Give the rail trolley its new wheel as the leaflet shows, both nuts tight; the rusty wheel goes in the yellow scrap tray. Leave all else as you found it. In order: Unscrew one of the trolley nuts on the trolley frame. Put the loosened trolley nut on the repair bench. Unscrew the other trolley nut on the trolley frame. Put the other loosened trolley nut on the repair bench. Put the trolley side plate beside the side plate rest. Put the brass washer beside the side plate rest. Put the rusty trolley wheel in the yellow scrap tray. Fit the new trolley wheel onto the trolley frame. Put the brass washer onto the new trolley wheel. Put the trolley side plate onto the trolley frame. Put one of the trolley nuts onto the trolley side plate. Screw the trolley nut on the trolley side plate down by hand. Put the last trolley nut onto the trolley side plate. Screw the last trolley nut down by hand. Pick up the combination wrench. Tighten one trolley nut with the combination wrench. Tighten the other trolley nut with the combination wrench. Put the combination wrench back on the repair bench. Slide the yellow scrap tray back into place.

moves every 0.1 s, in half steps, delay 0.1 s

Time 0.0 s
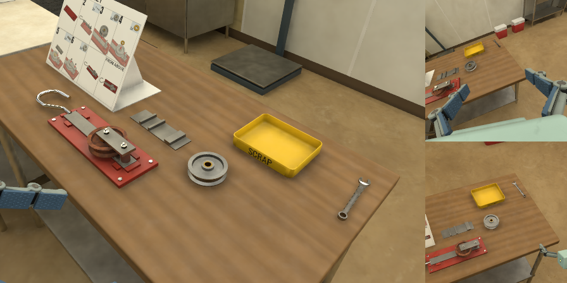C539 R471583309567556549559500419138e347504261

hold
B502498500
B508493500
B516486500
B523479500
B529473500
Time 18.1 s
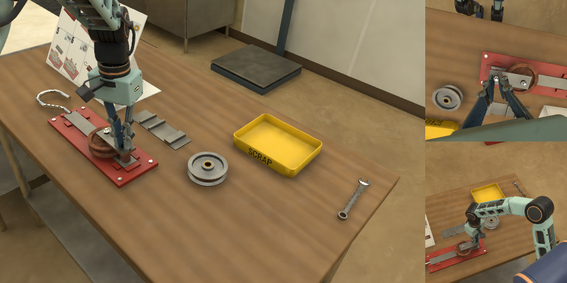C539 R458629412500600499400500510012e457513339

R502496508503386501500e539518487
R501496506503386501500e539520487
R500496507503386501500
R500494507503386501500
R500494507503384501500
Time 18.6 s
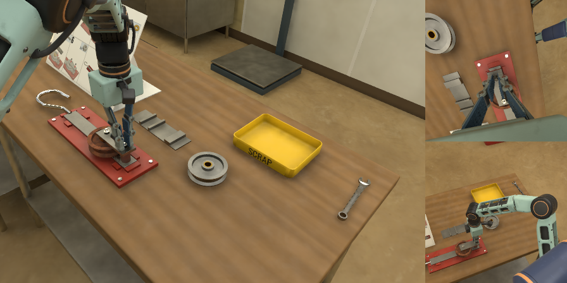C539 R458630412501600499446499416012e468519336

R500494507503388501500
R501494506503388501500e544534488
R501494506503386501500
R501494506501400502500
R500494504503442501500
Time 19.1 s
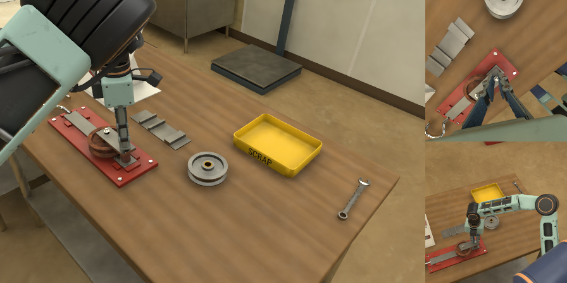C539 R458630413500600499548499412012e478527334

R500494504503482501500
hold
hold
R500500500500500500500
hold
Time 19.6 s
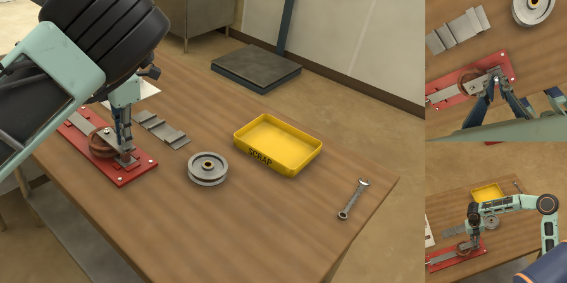C539 R458630413500600499562500421012e479528334

hold
hold
R500500500500500500500
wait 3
R500500500500500500515
R500500500500500500510
hold
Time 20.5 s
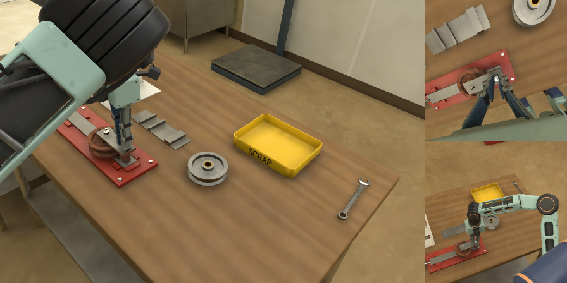C539 R458630413500600499562500422019e479528334

hold
R500500500500504500500
R501498502500542500500
R500496504500588500500
R499496503500610500500
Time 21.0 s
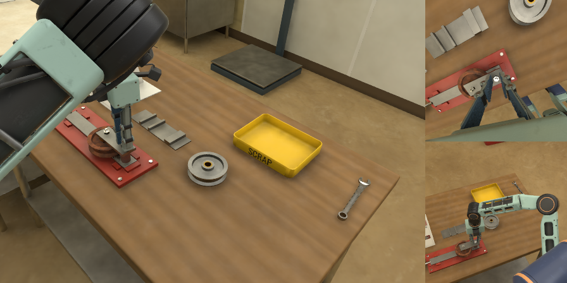C539 R458630413500600500543500410022e475525335

R498498501500612500500e465468507
R500498500500614500500
R500500500500614500500
R500500500500614500500
R500500500498616501500e464480509
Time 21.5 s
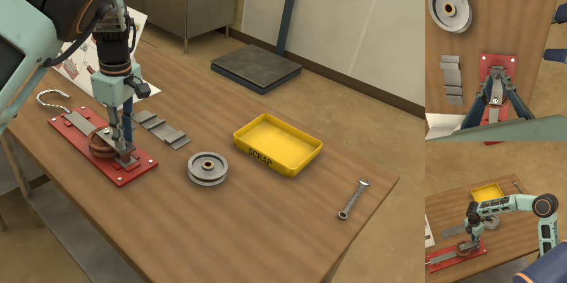C539 R458629413500600500440500420022e464516337

R499500498498614501500
R500500500500612500500
R500500500499612498500
R499500498497616499500e469488511
R500500500500614500500
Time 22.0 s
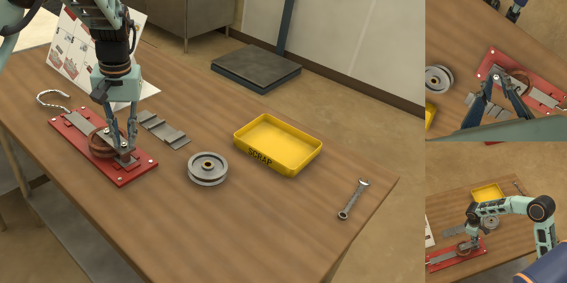C539 R458629413500600500401500516022e455512340

R500502500500614500500
R499500498500612500500
R500500500499614498500
R500500500499614498500
R500500500500614500500e477494509
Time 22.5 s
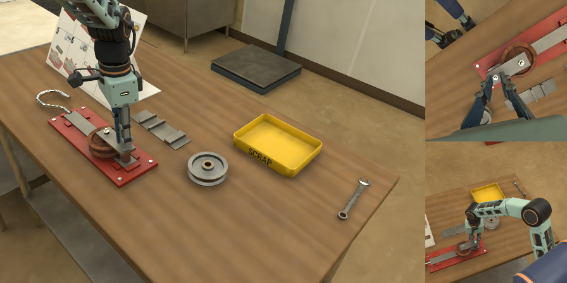C539 R458629413500600500469500595022e445509343

R500500500500614500500
R500502500500612500500
R498500501499612498500
R499500498499614498500
R500500500500614500500
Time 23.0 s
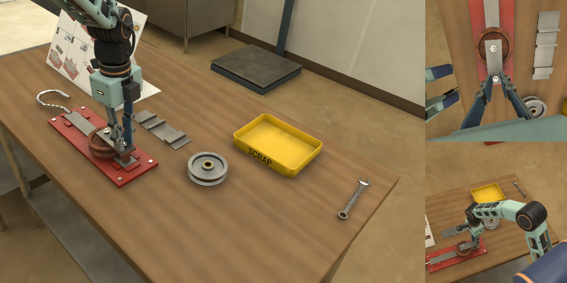C539 R458629413500600500570500572022e438508345

R500500500500610500478e481500507
R500500500499574498500
R502500499499528498500
R502500499
R502500499500500500500
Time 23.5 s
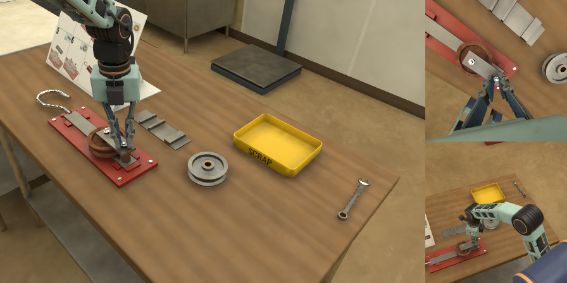C539 R458629413500600500599500513012e435508346

hold
R502500499500496500500
R502500499500460500500
R502500499500416500500
R502500499501392502500
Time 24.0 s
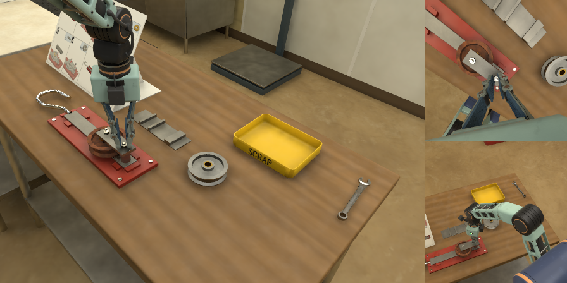C539 R458629413500600500597500525012e436508346

R503500501501384502500
R503498501500382500500
R503498501500386500500e532504488
R504498502501384502500
R504498502501384502500
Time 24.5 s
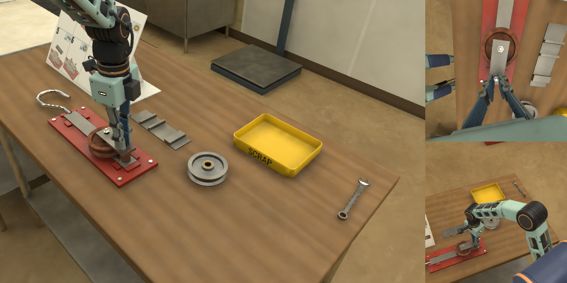C539 R458629413500600499515501599012e444509343

R505498504503384501500
R505498504503382501500
R506498506503384501500
R504498507503384501500e537512488
R504496507503384501500e539514487
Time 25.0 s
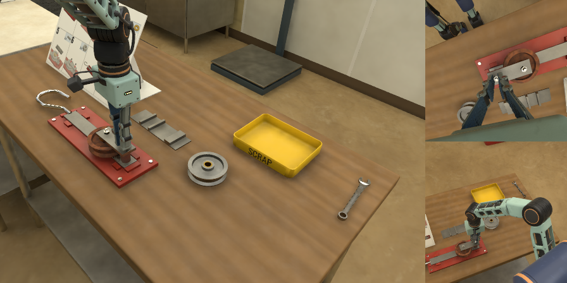C539 R458629412500600499419500558012e452511340

R502496508503384501500e537514488
R502496508504384500500e537514488
R502496508504384500500
R502496508503384501500
R501496509503386501500
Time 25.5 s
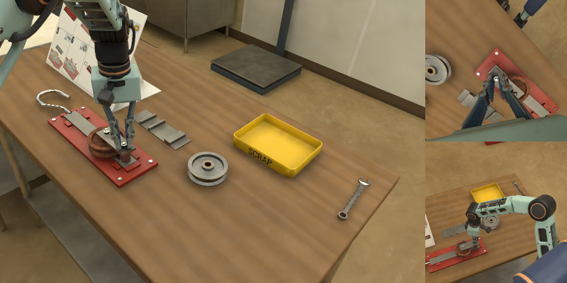C539 R458629412500600499411500455012e462515338

R501494509503384501500
R500494507504384502500e545528486
R500494507504386502500
R500494507503386501500
R500494507503384501500e541534490
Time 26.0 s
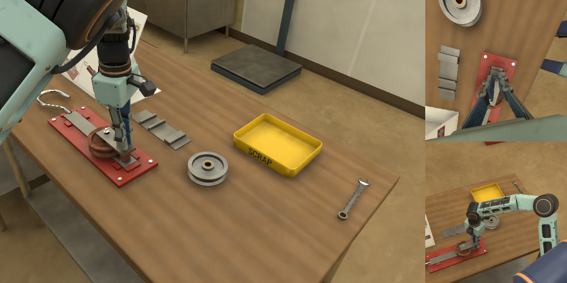C539 R458629412500600499498499400012e473522335

R501494506503386501500
R500494504503422501500
R500494504503468501500
hold
hold
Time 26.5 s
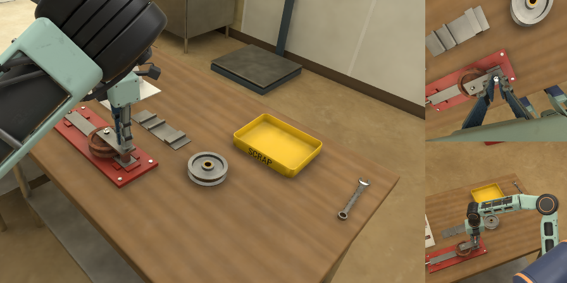C539 R458630413500600499561499421012e478527334

R500500500500500500500
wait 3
R500500500500500500514
R500500500500500500510
hold
hold
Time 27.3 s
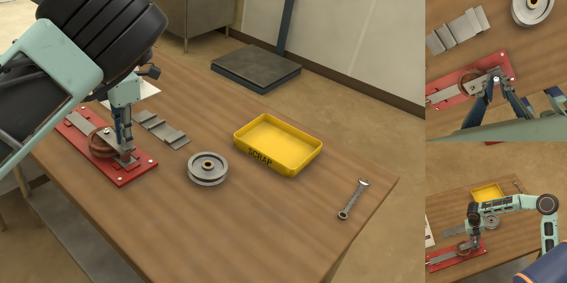C539 R458630413500600499561499421022e478528334

hold
R501498502502530499500
R499496503502578499500
R499494503500606500500
R499496503501614502500
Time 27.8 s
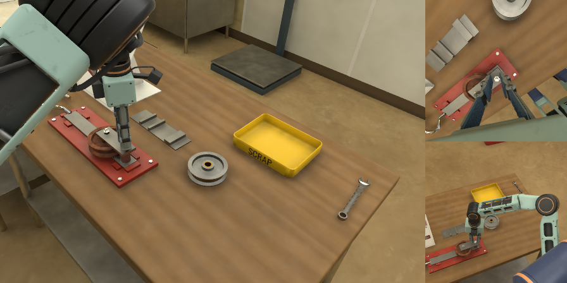C539 R458629413501600500516500401022e473523335

R500500500501614502500e466474506
R499500498498612501500
R500500500498612501500
R498500501500614500500
R499500498500614500500
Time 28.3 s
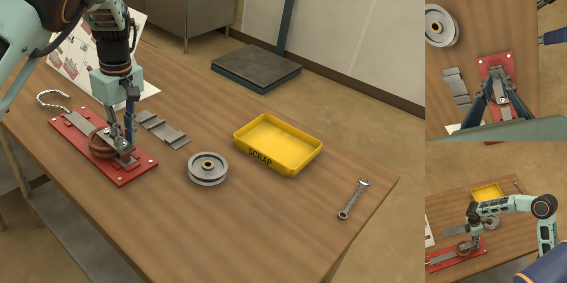C539 R458629413500600500420500440022e462515337

R500500500497614499500e467484510
R500500500498614501500
R500502500500614500500
R499500498499614498500
R500500500499614498500
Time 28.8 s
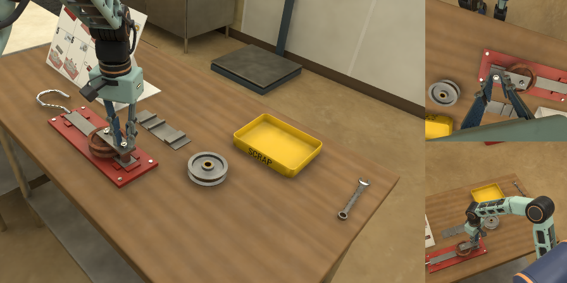C539 R458629413500600500410500543022e452511340

R500500500500614500500e475492508
R500500500500614500500
R502500499500614500500
R498500501500612500500
R499502498500612500500
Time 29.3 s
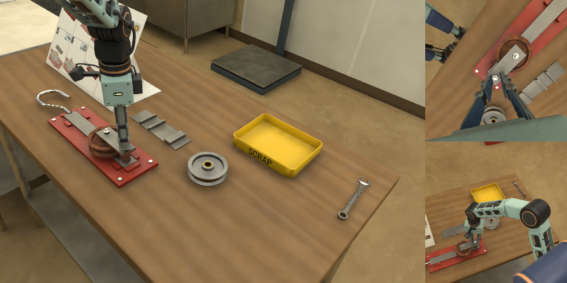C539 R458629413500600500486500599022e446509342

R500500500499614498500
R500500500499614498500
R500500500500614500500e480498509
R500500500500614500500
R502500499499612498478
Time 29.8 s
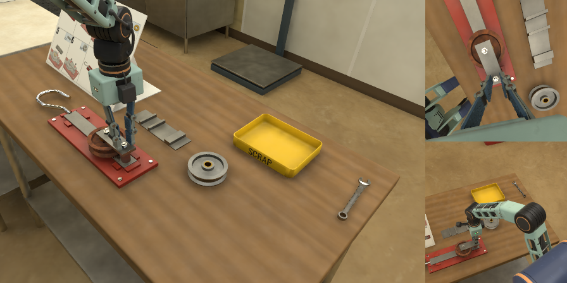C539 R458629413500600500587500549022e437508345

R500500500499584498500
R500500500500536500500
R502500499500508500500
hold
hold
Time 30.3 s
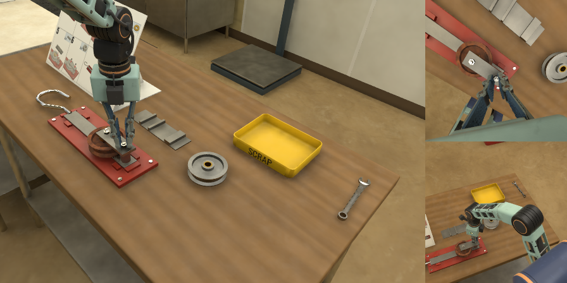C539 R458629413500600500599500513012e434508346

hold
R502500499500470500500
R502500499500422500500
R502500499500394500500
R503500501500386500500e532504488
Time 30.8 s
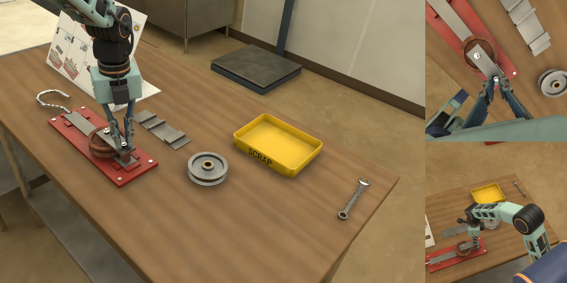C539 R458629413500600500582500558012e437508345

R503500501501384502500
R503498501501386502500
R504498502500386500500
R504498502500384500500
R505498504501384502500
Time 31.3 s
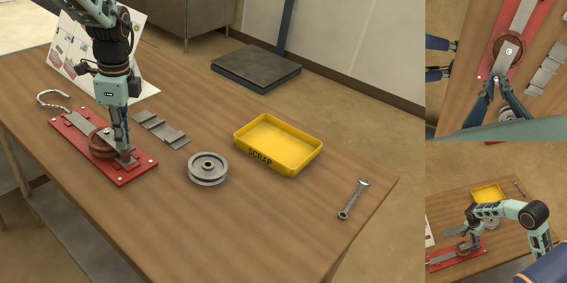C539 R458629413500600499487501599012e445509343

R505498504503384501500
R505498504503384501500e537508488
R504498507503384501500
R504496507503384501500
R502496508503384501500
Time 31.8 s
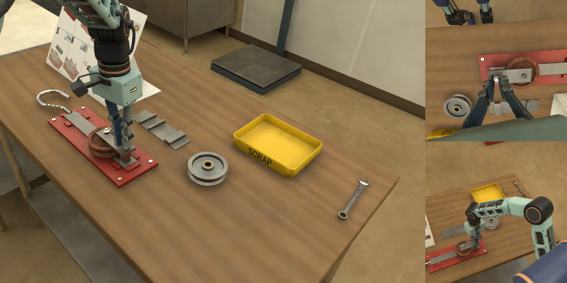C539 R458629412500600499406500533012e454511340

R502496508503386501500
R502496508503384501500e540518486
R502496508503384501500e542520485
R501496509504384502500e540520486
R500496507504386502500e539520487
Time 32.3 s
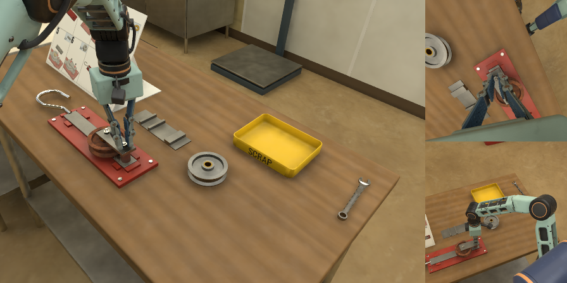C539 R458629412500600499427499432012e464516337

R500494507503386501500
R500494507503384501500
R500494507503384501500e544532488
R500494507503384501500
R501494506504386502500
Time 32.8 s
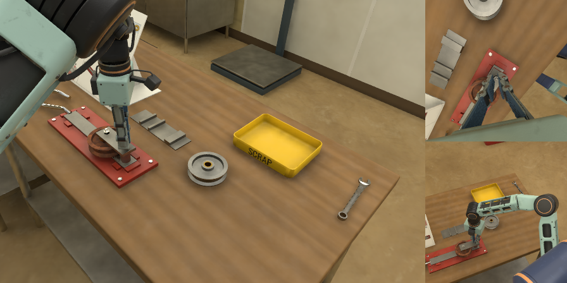C539 R458629412501600498527498404012e474524335

R500494504504414502500
R500494504503460501500
hold
hold
R500500500500500500500
hold
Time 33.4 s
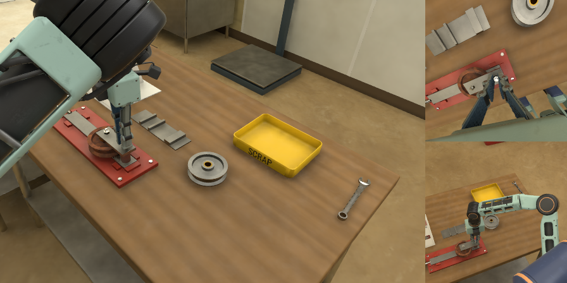C539 R458629413500600499561499421012e478527334

hold
hold
R500500500500500500515
R500500500500500500510
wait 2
R500500500500506500500
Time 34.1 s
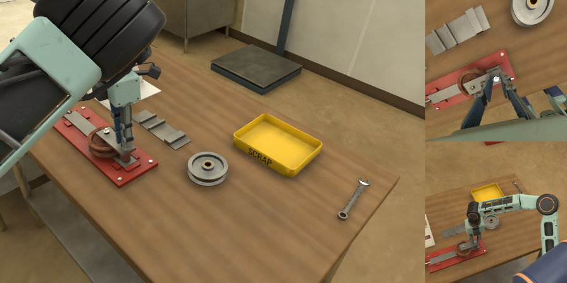C539 R458629413500600499561499421022e478527334

R499496503502544499500
R499494503502588499500
R499496503500610500500
R500498500498612501500e466472508
R500500500500612500500
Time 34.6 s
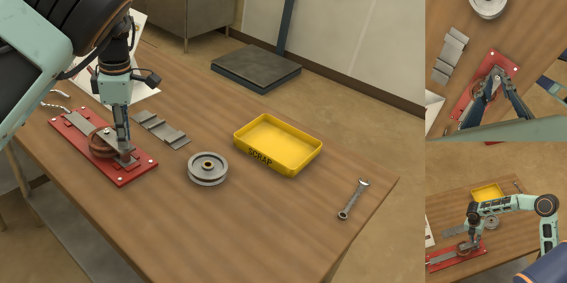C539 R458628413500600500499500400022e472522335

R500500500500614500500
R497500499500614500500
R500500500500614500500e466480508
R500500500498614501500
R500500500498614501500
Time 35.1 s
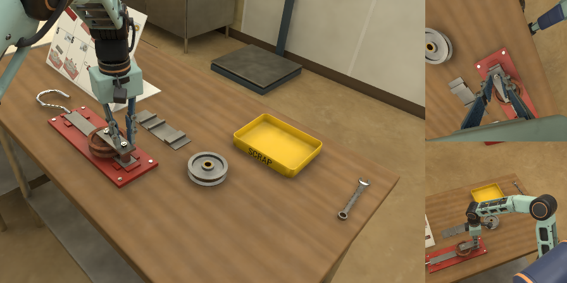C539 R458628413500600500407500464022e460514338

R500500500500614500500
R499500498499612498500
R500500500499614498500
R500500500500614500500e472492507
R500500500500614500500
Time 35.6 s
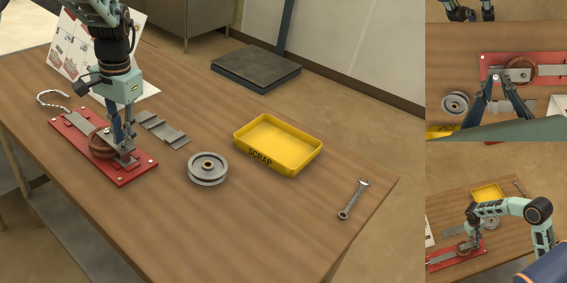C539 R458628413500600500419500558022e451510341

R502500499500614500500
R498500501500614500500
R499502498499612498500
R500500500499614498500
R500500500500614500500e479496508
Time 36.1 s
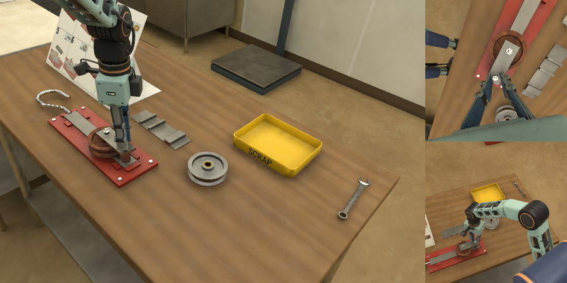C539 R458628413500600500525500597022e441508344

R500500500500614500500
R502502499499612498500
R500500500499614498500
R500500500500610500478
R500500500500570500500
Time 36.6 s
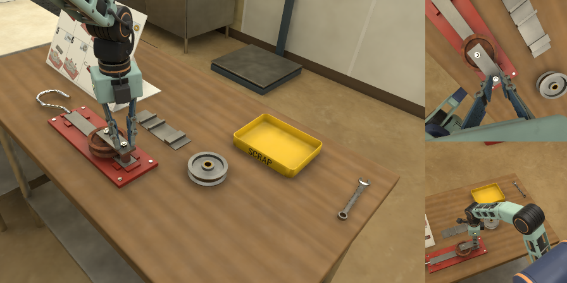C539 R458628413500600500597500524021e435507346

R500500500500526500500
hold
hold
hold
R500500500499494498500
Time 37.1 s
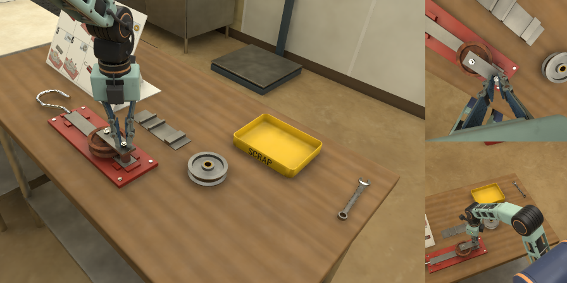C539 R458628413500600500599500513012e434507346

R500500500500456500500
R502498499500410500500e526500489
R503498501500388500500
R503498501501384502500
R503498501501384502500
